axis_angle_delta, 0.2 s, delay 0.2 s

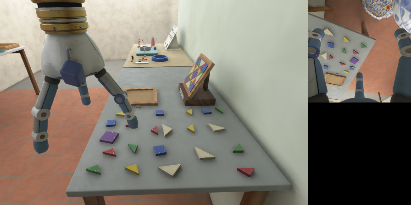R 326 -131 296, 0 0 -100, 0 100 0, 142, tips 0 -82 147, 71 41 147, -71 41 147. Base. Camera 89 -284 470, 87 11 -49, 12 -99 -1

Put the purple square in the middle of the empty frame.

position: 0.0 0.0 0.0
base: 0.8 7.7 0.0
